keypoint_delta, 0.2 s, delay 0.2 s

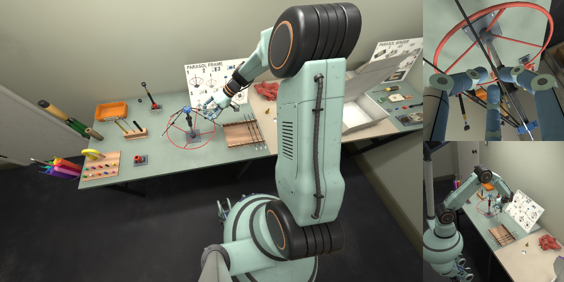R -15 584 456, -58 79 -19, -53 -55 -64, 18, tips 0 -17 147, 14 8 146, -15 8 146. Base. Camera 774, 0 89 46, 100 0 0

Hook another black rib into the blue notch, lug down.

R551472513536516487518519507i500500500m500500500 B500500500
